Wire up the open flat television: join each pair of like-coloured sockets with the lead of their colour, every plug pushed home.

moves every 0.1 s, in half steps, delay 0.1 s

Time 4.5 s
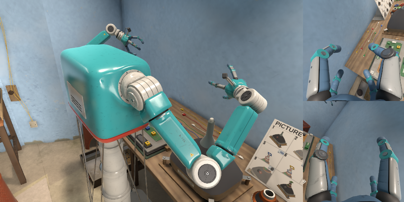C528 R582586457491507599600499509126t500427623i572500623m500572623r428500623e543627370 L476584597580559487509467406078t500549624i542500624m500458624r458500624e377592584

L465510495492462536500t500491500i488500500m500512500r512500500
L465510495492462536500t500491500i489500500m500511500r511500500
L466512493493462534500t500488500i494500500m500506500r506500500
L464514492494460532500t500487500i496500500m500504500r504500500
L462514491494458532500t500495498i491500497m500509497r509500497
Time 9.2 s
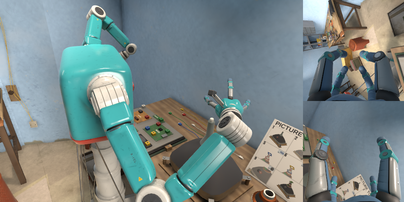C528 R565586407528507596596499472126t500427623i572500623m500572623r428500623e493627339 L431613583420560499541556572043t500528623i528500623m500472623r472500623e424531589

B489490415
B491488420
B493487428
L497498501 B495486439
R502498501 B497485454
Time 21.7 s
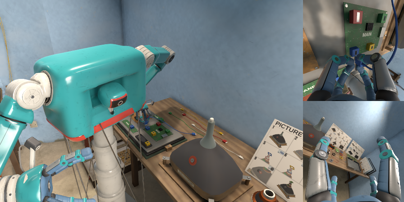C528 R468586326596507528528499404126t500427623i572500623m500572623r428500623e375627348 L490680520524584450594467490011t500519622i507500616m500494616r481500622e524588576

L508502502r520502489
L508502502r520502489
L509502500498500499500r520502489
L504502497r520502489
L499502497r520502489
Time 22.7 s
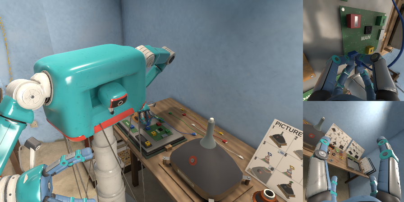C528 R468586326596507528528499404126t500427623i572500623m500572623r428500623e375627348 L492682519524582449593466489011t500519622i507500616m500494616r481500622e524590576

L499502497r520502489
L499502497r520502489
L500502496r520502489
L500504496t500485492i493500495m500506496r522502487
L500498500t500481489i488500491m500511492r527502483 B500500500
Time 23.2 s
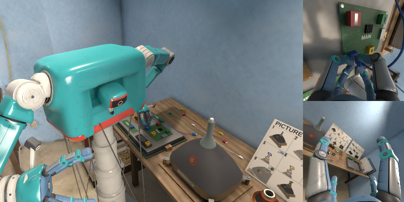C528 R468586326596507528528499404126t500427623i572500623m500572623r428500623e375627348 L492683518525582449593465490011t500519622i507500616m500494616r482500621e523591576

Lt500479488i486500490m500513491r528502481
Lr529502481
Lr529502481
Lt500480489r529502481
Lr529502481
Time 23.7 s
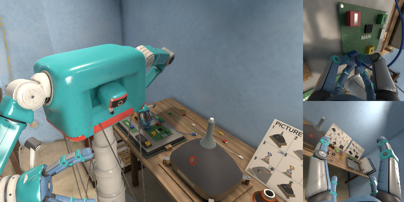C528 R468586326596507528528499404126t500427623i572500623m500572623r428500623e375627348 L492683518525582449593465489010t500518621i506500615m500495615r482500621e523591576

Lt500483490i490500493m500509494r526502484
L500500500500504500500t500487494i495500497m500503498r520503489
L500500500500506500500r520503489
L499500502t500485493i493500496m500506497r523503487
L496500503t500481489i488500492m500511493r527502483
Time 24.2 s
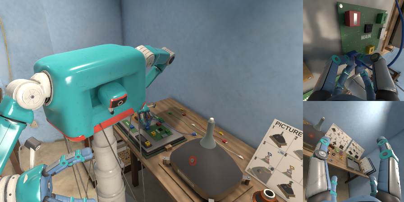C528 R468586326596507528528499404126t500427623i572500623m500572623r428500623e375627348 L492683518523582448593465487011t500519622i507500616m500494615r481500621e524591576

L496502503t500478486i484500488m500515489r531502478
L498502504t500475483i480500484m500518485r534502474
L503502504502500501500t500473481i478500481m500521482r537502469
Lt500471479i475500477m500523478r540502464
L502502501r540502464
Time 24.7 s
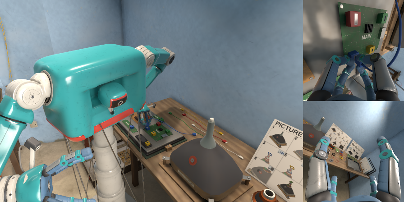C528 R468586326596507528528499404126t500427623i572500623m500572623r428500623e375627348 L492683519523582448593466487008t500517621i506500615m500496615r481500621e524590576

L498502499t500472480r540502464
Lr540502464
L499504502500502500500r540502464
Lr540502464
Lr540501464
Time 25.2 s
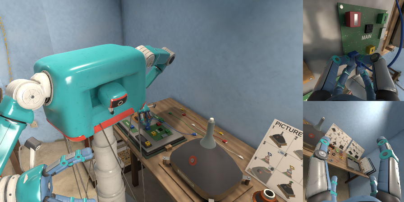C528 R468586326596507528528499404126t500427623i572500623m500572623r428500623e375627348 L492684519523582448593465486008t500517621i506500615m500496615r481500621e524591576

Lr540501464
Lr540501463
Lr540501463
L498506499r540501463
L500508500502502501500r540501463
L500510500503504499500r540501463
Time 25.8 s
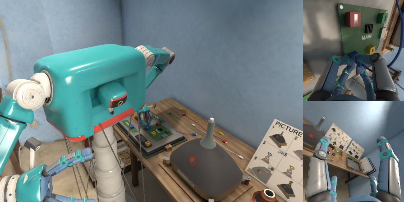C528 R468586326596507528528499404126t500427623i572500623m500572623r428500623e375627348 L492684519523582448593465486008t500517621i506500615m500496615r481500621e524591575

L501512498
L501512498502502501500
L501512498502504501500
L501514498
L501516498t500472479r540500464
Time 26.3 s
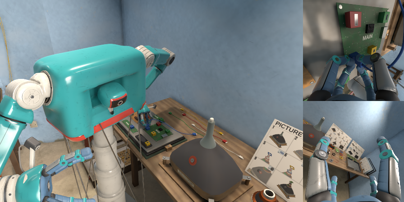C528 R467586326596507528528499404126t500427623i572500623m500572623r428500623e375627348 L492685519522582447592464483007t500517620i506500615m500496615r481500621e524591575

hold
L499516497504500502500
L501510498
L501504498
L500502500
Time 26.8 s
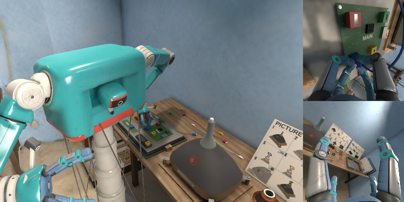C528 R467586326596507528528499404126t500427623i572500623m500572623r428500623e375627348 L492685519522582448592464483007t500517620i506500615m500496615r481500621e524591575

hold
hold
L500498500500500500500
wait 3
Lt500479487i481500485m500517486r532500478
Lt500493497i494500496m500506496r511500495
Lt500501500i501500500m500499500r499500500
Lt500502500i503500500m500497500r498500500
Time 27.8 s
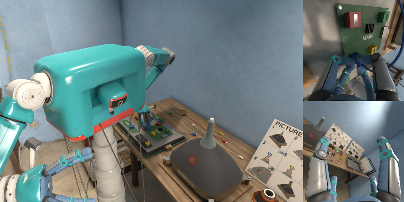C528 R468586326596507528528499404126t500427623i572500623m500572623r428500623e375627348 L492685519522583448592464483010t500518621i507500616m500495615r480500622e524591575

Lt500503500i503500500m500496500r498500500
Lt500504500i505500501m500494501r497500500
Lt500509502i513500505m500485505r494500501
Lt500511502i515500505m500483506r492500501
Lt500507502i514500505m500485506r495500501
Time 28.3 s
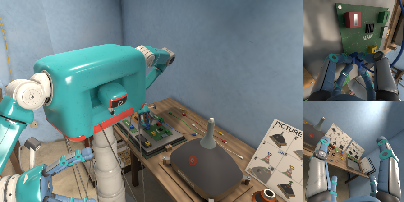C528 R468586326596507528528499404126t500427623i572500623m500572623r428500623e375627348 L492685519522583448592464483032t500527622i519500620m500482619r473500623e524591575

Lt500501501i509500503m500490504
L498492504
L495470511t500499500i503500501m500497501
L492442518498500499500
L484414521492494503500
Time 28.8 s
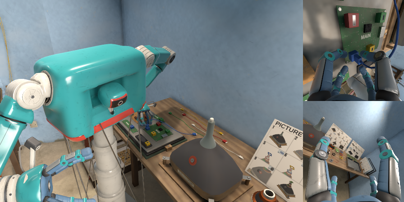C528 R468586326596507528528499404126t500427623i572500623m500572623r428500623e375627348 L491679521522582448592464483043t500529623i528500623m500472623r471500623e525586576

L475400519485486508500m500499500
L471418506475476515500
L468444492467468522500
L472464480466466526500
L480472471466466526500
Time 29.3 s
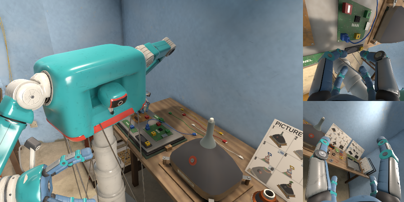C528 R468586326596507528528499404126t500427623i572500623m500572623r428500623e375627348 L484660520524572435597479512044t500529623i528500623m500471623r471500623e524577578

L488478464466466526500
L494484460468466527500
L499488455467466529500
L502490453467468529500
L507492452467468529500e488544497
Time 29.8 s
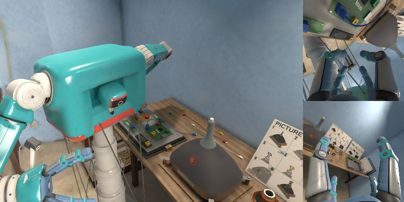C528 R468586326596507528528499404126t500427623i572500623m500572623r428500623e375627348 L483655509530556423589513544044t500529623i528500623m500471623r471500623e519585579

L511494452469466529500e487548494
L514496451469468529500
L517496450469468529500
L522498453469466529500
L528500454469466529500
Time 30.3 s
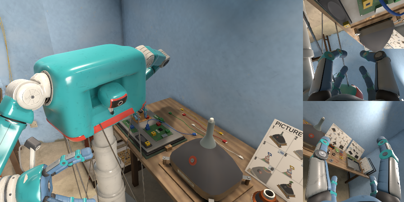C528 R468586326596507528528499404126t500427623i572500623m500572623r428500623e375627348 L488654495542542420562551559044t500529623i528500623m500471623r471500623e515597577

L536502455469468528500
L545504457469468528500
L554506461469466528500
L560510466469464528500
L569512470472462527500
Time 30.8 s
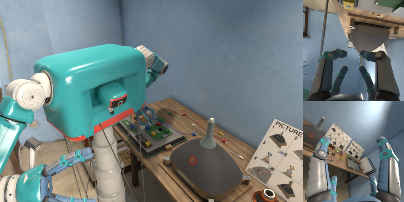C528 R468586326596507528528499404126t500427623i572500623m500572623r428500623e375627348 L501656484558532425526580554044t500529623i528500623m500471623r471500623e514609573

L579512477476460528500e513528477
L584512486478458527500e516522479
L585514493480456524500e513522482
L581516501483454523500
L579518506485454524500
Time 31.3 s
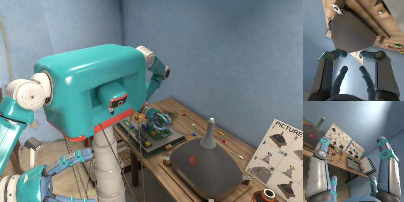C528 R468586326596507528528499404126t500427623i572500623m500572623r428500623e375627348 L525661481577534446485592537044t500529623i528500623m500471623r471500623e517615568

L572518512486454525500
L569520517485452524500
L562520523485454522500e507512486
L556520526485454522500
L552522531484452521500
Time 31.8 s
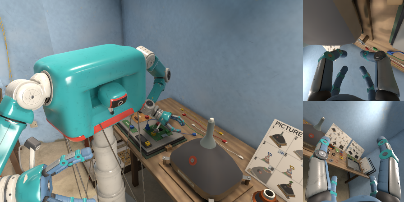C528 R468586326596507528528499404126t500427623i572500623m500572623r428500623e375627348 L543667487586547477454588510044t500529623i528500623m500471623r471500623e518619564

L547524537484452521500
L540526541482454520500
L538528546481454517500e496500503
L534532551477452516500e493496506
L530534554475454515500e486494511
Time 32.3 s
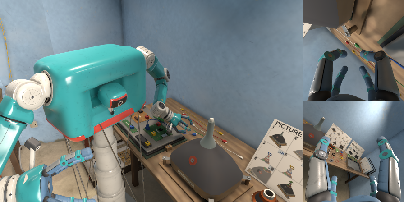C528 R468586326596507528528499404126t500427623i572500623m500572623r428500623e375627348 L555675499580560505444577469044t500529623i528500623m500471623r471500623e516620564

L524538553473456511500e479496512
L520540547470456508500e475500510
L516538536467458504500e472506507
L512534526466462502500e470510503
L508526515471470500500e475510502
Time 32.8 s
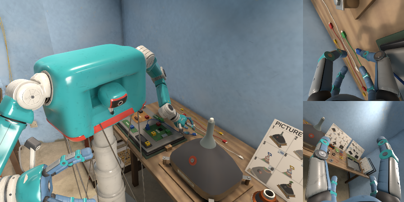C528 R468586326596507528528499404126t500427623i572500623m500572623r428500623e375627348 L560687511570569517460558429044t500529623i528500623m500471623r471500623e509620567

L505516509478480499500
L501506503489490499500
hold
L500498500
hold
hold
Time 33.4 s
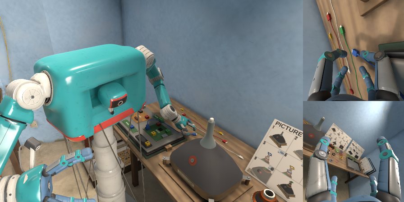C528 R468586326596507528528499404126t500427623i572500623m500572623r428500623e375627348 L561689512569570517468551420044t500529623i528500623m500471623r471500623e507621567

L502498501500502500500
L511504505500506500500
L522510510500512500500
L532514511498514499500
L535516510498514499500
L526518506
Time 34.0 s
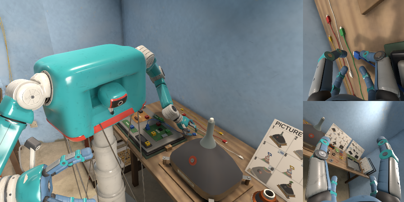C528 R468586326596507528528499404126t500427623i572500623m500572623r428500623e375627348 L566692514570570510461550423044t500529623i528500623m500471623r471500623e510618568

L515516501
L507508499
hold
hold
L499502502t500497501i496500500m500504500r503500500
L498504504t500490501i488500500m500512500r511500500
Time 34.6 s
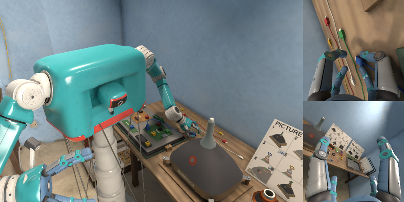C528 R467586326596507528528499404126t500427623i572500623m500572623r428500623e375627348 L569695514571570508459550424043t500528622i528500623m500471623r472500623e511619567

L498506504t500489500m500512500
L498506504t500490500i488500500m500512500r511500500
L499504502t500494497i491500496m500509495r508500496
Lt500481488i476500483m500525482r526500483e507498499
Lt500471477i466500467m500534467r539500466
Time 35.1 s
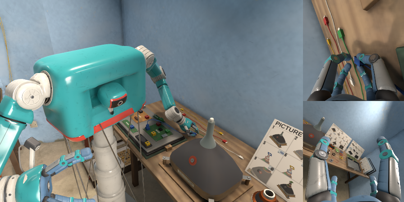C528 R467586326596507528528499404126t500427623i572500623m500572623r428500623e375627348 L569696515571570508459550424018t500519623i513500621m500487621r480500623e511619567

L500502500t500469475i470500469m500530470r541500463
Lt500471477i475500476m500525477r540500464
Lt500473479i475500478
Lt500474480m500524478
hold
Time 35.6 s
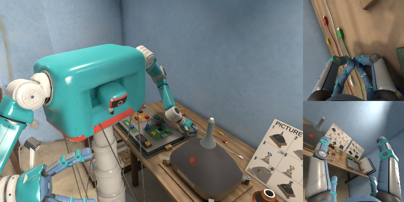C528 R467586326596507528528499404126t500427623i572500623m500572623r428500623e375627348 L569696515571570508459550424006t500515620i505500615m500495615r480500622e512619567

hold
L499478502498502504500
L498454499497506507500
L493454486491512520500t500480487i480500483m500519484r537499471
L486470474482520534500t500488494i486500490m500513491r532499478
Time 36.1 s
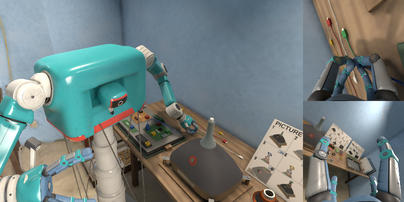C528 R468586326596507528528499404126t500427623i572500623m500572623r428500623e375627348 L569689513565576502452544424004t500513619i505500615m500495615r479500622e515611571

L482478467479524541500t500487493i485500489m500515489r534498476e560422513
L478480463478524543500t500483489i483500487m500516488r536500475e567420503
L473480463478522543500t500479485i479500482m500520483r539500470e564422495
L468478465478520543500t500482488i483500486m500517487r536500475e561424487
L458478467476516542500t500480485i479500482m500520483r539500469e554428483
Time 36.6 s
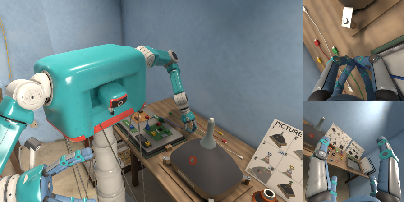C528 R468586326596507528528499404126t500427623i572500623m500572623r428500623e375627348 L561685503529592475426505433002t500510618i505500616m500495615r477500623e532590571

L446476468472514542500t500481485i476500478m500523479r543500462
L436474472468508540500t500481485i475500476m500525477r545500459
L427470477464502538500
L415466482462494535500t500483487i477500479m500523480r543500464
L411460487461486531500t500482487i476500478m500523479r543500463
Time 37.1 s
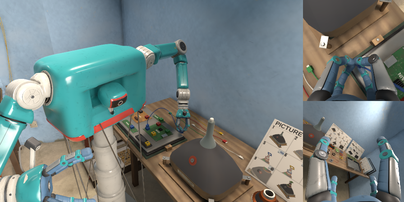C528 R468586326596507528528499404126t500427623i572500623m500572623r428500623e375627348 L542677495495584445430458442001t500509617i505500616m500495615r477500623e541574567

L404456488463482531500t500487491i481500485m500518485r539499470
L403452490465478532500t500488492i483500486m500517487r538499471
L405450495466476535500t500490494i485500488m500515489r537499474
L409450501469474534500r537499474
L416452505473472534500r537499473
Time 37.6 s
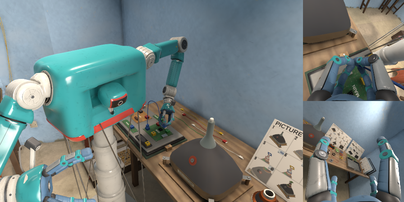C528 R468586326596507528528499404126t500427623i572500623m500572623r428500623e375627348 L516664493488559420460423450001t500510618i505500616m500495615r477500623e540570567

L422454510477470535500r537498473
L423460515479468536500r537498473
L422470521483468536500r537498473
L419480531489466537500r537498473
L418492539494466537500r537498473
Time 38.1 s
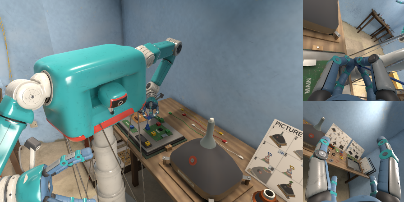C528 R468586326596507528528499404126t500427623i572500623m500572623r428500623e375627348 L495655498499541409504409459001t500510618i505500616m500495615r477500623e531576574

L421504542497464534500r537498473
L425514547502464534500r537498473
L435524549506464534500t499490494r537498473
L443532551512462532500t500485491i482500487m500517488r538500474
L451538548516462532500
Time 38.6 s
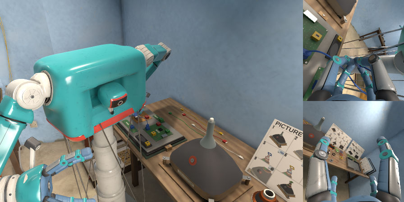C528 R468586326596507528528499404126t500427623i572500623m500572623r428500623e375627348 L476660511517546413546418466001t500510618i505500616m500495615r477500623e514586581

L456544546519464531500
L463544540521464530500
L470542532524464529500
L478540523526466525500
L486534516527466522500
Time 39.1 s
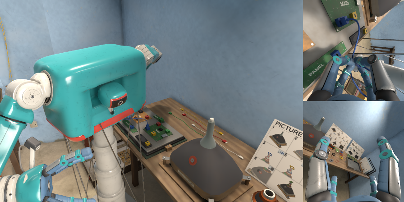C528 R468586326596507528528499404126t500427623i572500623m500572623r428500623e375627348 L467673521529569434577442473001t500509618i505500616m500495616r477500624e501591583

L492522507525472518500
L494514504518480513500
L495506502510490507500
hold
hold
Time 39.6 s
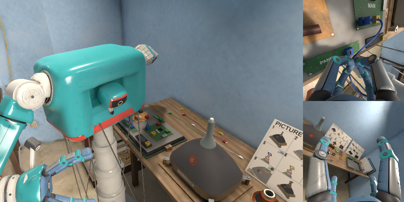C528 R468586326596507528528499404126t500427623i572500623m500572623r428500623e375627348 L465677523531580449586454479001t500509618i505500616m500495616r477500624e497591584

hold
hold
L503498499
hold
L503498499
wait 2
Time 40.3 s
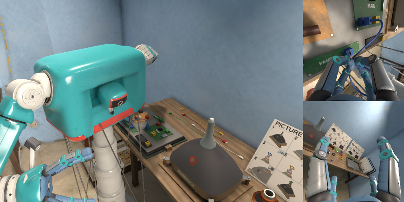C528 R468586326596507528528499404126t500427623i572500623m500572623r428500623e375627348 L466677523531580449586454479001t500509618i505500616m500495616r477500624e497591584

hold
L497472501499500502500
L500446500497502501500e526478501
L524432500493514497500e559462497
L555428501488526492500e588440491
L575442504488536488500
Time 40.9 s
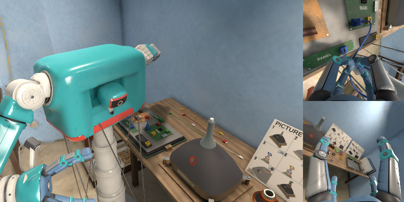C528 R467586326596507528528499404126t500427623i572500623m500572623r428500623e375627348 L469665522528578444584452475001t500509618i505500616m500495616r477500624e509582583

L585462502489542482500m500518487
L588472501490544475500
L588476501492544474500
L589480498496544476500i482500486
L589484493500544476500
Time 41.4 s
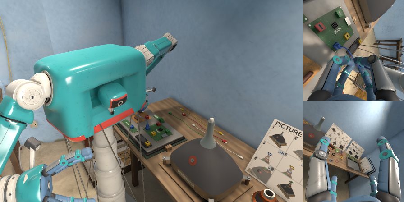C528 R468586326596507528528499404126t500427623i572500623m500572623r428500623e375627348 L493656523515568429557435450000t500509618i505500616m500495616r477500624e532564572

L591490490503544475500
L588496486507544477500
L586508487513544477500
L584520486515542478500
L582530485519540478500
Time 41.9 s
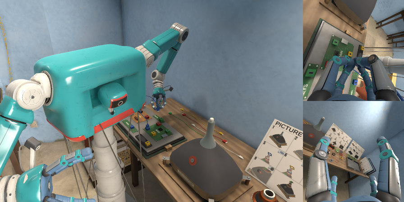C528 R468586326596507528528499404126t500427623i572500623m500572623r428500623e375627348 L516656519499572430516431429000t500509618i505500616m500495616r477500624e542549561

L577536485522540477500
L577538485523538475500
L573538486524534476500
L553528491519522483500
L529516496512512488500t500483488i478500482m500521483r542500469
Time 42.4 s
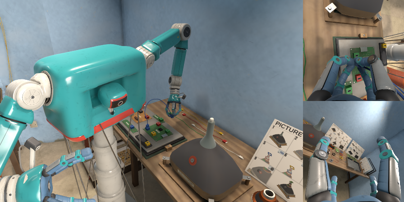C528 R468586326596507528528499404126t500427623i572500623m500572623r428500623e375627348 L537667516494585448475448418000t500509618i505500616m500495616r477500624e543551560

L519512498509510491500t500486490i482500486m500518487r538500474
L518512495508510493500
L520512496508508493500
L520512496508508493500
Re501500498 L519512498508510493500e491520514
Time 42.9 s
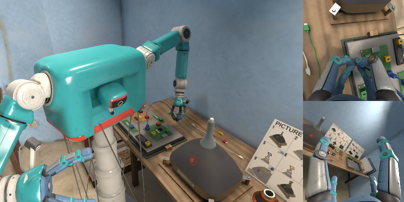C528 R468586326596507528528499404126t500427623i572500623m500572623r428500623e375627348 L543671515497590456464458417000t500509618i505500616m500495616r477500624e543555562

Re502498501 L516512494508510493500e478530527
L519510498509508491500e463536540
L526510501510506487500e462540539
L530508501511506485500e471540528
L526510497510508489500e479540521
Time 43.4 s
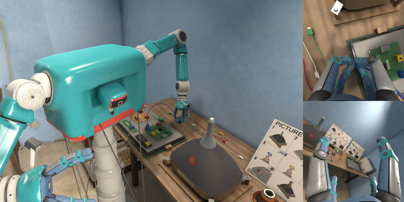C528 R467586326596507528528499404126t500427623i572500623m500572623r428500623e375627348 L548675514501593463454468417000t500509618i505500616m500495616r477500624e537564569

L523512493509508491500
L529516496512508484500
L542524500521510470500
L548530501525510461500
L543530498525508456500t500485489i480500484m500520485r540500471
